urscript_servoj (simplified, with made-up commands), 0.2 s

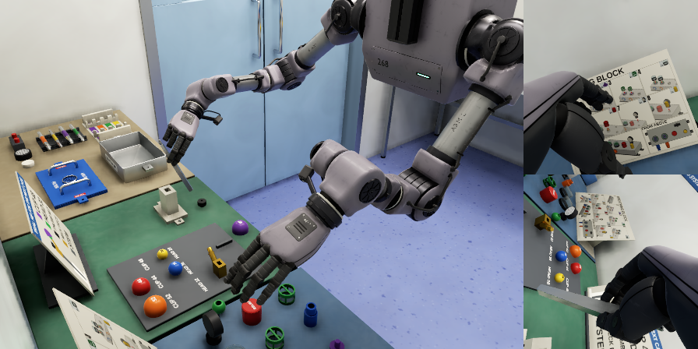R joints -3 48 109 76 -42 -66, 532 -386 200, 59 -2 -81, 43 85 30, 12, tips 15 33 124, 22 60 126, 5 60 125, -12 43 56, -28 40 51. L joints 27 -6 102 0 -73 13, 646 210 285, 31 -24 -92, -95 -17 -28, 96, tips 15 12 123, 26 -105 124, 5 -106 125, -16 -106 122, -40 -102 103. Torso joints 588. Base. Camera 964 691 819, -48 -71 -51, -82 57 -1
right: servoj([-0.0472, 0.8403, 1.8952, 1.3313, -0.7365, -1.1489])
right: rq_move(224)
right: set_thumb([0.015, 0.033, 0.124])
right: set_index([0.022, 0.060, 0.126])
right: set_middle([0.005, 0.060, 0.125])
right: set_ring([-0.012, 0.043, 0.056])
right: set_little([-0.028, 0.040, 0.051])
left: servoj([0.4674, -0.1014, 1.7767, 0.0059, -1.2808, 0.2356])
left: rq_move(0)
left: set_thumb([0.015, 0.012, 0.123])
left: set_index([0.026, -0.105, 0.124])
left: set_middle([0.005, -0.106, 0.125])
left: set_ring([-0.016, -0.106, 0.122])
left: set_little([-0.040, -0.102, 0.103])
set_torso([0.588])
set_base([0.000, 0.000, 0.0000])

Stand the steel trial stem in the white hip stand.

right: servoj([-0.0480, 0.8792, 1.8649, 1.4539, -0.7151, -1.3901])
right: rq_move(255)
right: set_thumb([0.020, 0.066, 0.109])
right: set_index([0.020, 0.041, 0.118])
right: set_middle([0.005, 0.044, 0.117])
right: set_little([-0.027, 0.039, 0.051])
set_base([0.000, 0.000, -0.0002])
